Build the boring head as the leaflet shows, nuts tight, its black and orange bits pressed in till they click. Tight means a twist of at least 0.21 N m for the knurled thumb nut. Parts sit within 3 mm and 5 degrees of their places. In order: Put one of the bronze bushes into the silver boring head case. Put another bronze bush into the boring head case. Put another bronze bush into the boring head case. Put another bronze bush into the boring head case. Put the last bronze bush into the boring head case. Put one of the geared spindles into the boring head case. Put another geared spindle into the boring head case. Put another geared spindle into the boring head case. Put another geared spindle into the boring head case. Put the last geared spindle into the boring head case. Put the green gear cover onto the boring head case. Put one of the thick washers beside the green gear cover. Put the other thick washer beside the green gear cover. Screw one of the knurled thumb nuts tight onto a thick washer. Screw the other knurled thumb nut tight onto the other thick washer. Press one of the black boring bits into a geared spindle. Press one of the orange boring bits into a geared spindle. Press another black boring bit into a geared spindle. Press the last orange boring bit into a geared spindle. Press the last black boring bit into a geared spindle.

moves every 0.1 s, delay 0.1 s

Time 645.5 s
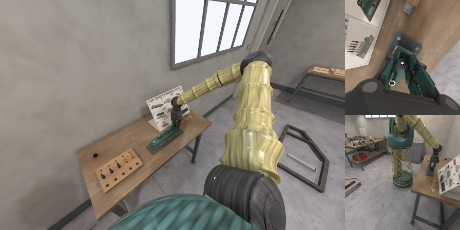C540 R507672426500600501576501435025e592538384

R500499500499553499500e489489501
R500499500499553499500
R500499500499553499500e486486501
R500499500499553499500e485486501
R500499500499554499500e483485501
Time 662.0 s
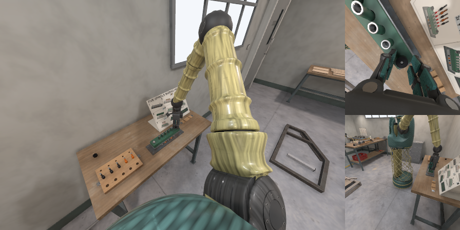C540 R508672426500600500512500599040e539507381

R499488500e505492495
R499476500e510484489
R499463498e513476483
R495459496500499500500e511473481
R485470493500494500500e502481486
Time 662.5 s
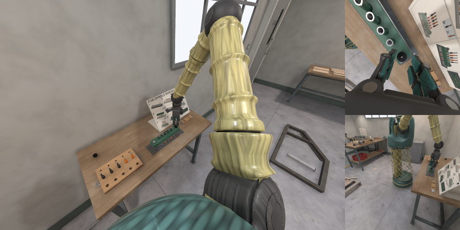C540 R507660425500600500513500599040e542501376

R475487490500488500500e492492494
R466499488500484500500e484500500
R462504486500482500500e480503503
R460505484500482500500e478505504
R459505483500481500500e477506504
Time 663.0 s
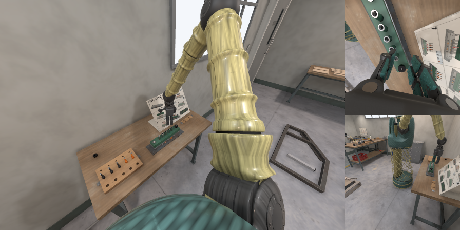C540 R492656419500600500487500599039e538496373

R458505483500481500500e477507503
R458506483500481500500
R458506484500482500500
R459506484499482501503
R459505484499481501500e482510504
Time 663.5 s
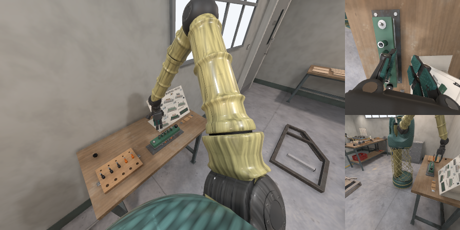C540 R469659410501600500454500589039e523499374

R459505484500481501500e480510504
R459506484500482501500e478510503
R459506484500482500500e478511502
R459506484500481500500e477512502
R459505484500481501500e477512501
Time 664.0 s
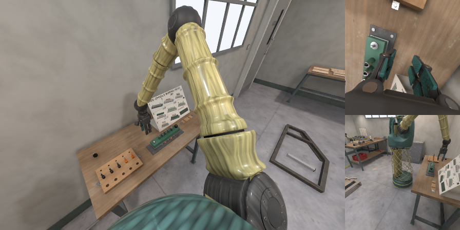C540 R447662402501600500426501568043e511505376

R460505484500482501500e478513501
R459506484500482501500e478514501
R459506485500482501500e477515501
R459506484500481500500e477516501
R459505484500481500500e477516500
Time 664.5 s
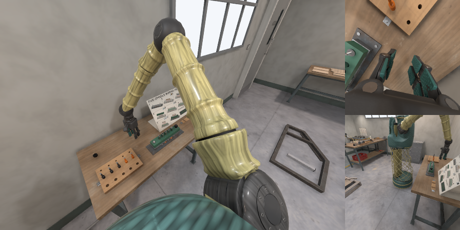C540 R425666393500600500408500538043e498512376

R459506484500482501500e476517499
R459506484500482501500e476517498
R459506484500481501500e477518498
R459506484500481501500e476519498
R459506484500482500503e476520497
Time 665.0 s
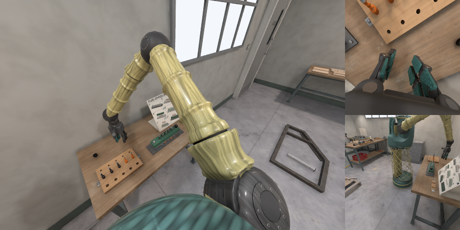C540 R403669384500600500400500504042e485521375

R459506483500482500500e476520496
R459506484500481501500e476521495
R459505484500481501500e476521494
R459506484500482501500e476522493
R459506484500482501500e475523492
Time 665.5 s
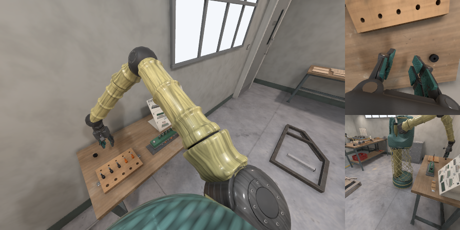C540 R381672375501600500405501470045e472533373

R459506484500481501500e475523491
R460506484500481501500e475522489
R464507485501483500500e477523489
R472509489501487500500
R482512493500491501500
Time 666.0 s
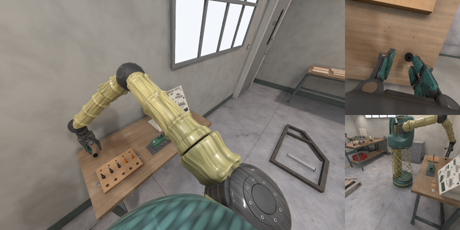C540 R361675367501600500420501440046e458545367

R490516496500495501500
R495517498
R498513499
R499506500
R501503499
